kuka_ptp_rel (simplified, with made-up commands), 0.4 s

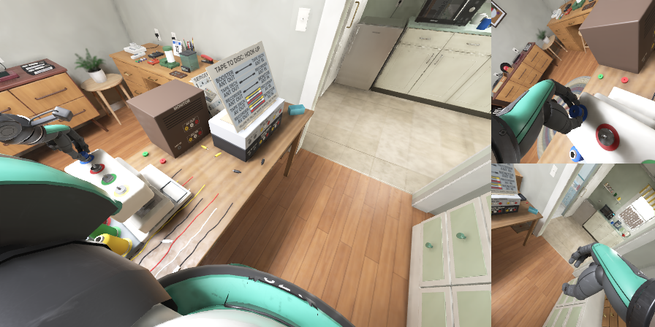R joints 93 113 -47 128 103 -81 20, 314 -398 544, 14 0 -99, 99 0 14, 44, tips 16 17 125, 24 76 125, 6 76 125, -10 40 66, -21 39 59. L joints 48 128 -80 110 73 -29 53, 252 658 263, -1 0 -100, -68 -73 1, 23, tips 15 -25 125, 24 -61 126, 6 -65 125, -10 -40 65, -22 -39 59. Torso joints 332. Base. Head 20 48. Camera 93 27 644, 59 23 -77, 34 -94 -2

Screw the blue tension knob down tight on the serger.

R: PTP_REL {A1 0.00, A2 -0.06, A3 0.13, A4 0.11, A5 -0.01, A6 -0.09, A7 0.16}
R: GRIP(44.0)
L: PTP_REL {A1 14.36, A2 -1.49, A3 -7.60, A4 -7.24, A5 30.70, A6 -1.83, A7 -53.98}
L: GRIP(6.9)
L: SET_thumb({thumb_x -0.1, thumb_y -5.6, thumb_z -1.7})
L: SET_index({index_x -0.7, index_y 3.2, index_z -1.1})
L: SET_middle({middle_x 0.0, middle_y 2.8, middle_z -1.4})
L: SET_ring({ring_x 0.0, ring_y 0.0, ring_z -2.8})
L: SET_little({little_x 0.9, little_y -1.0, little_z -3.8})
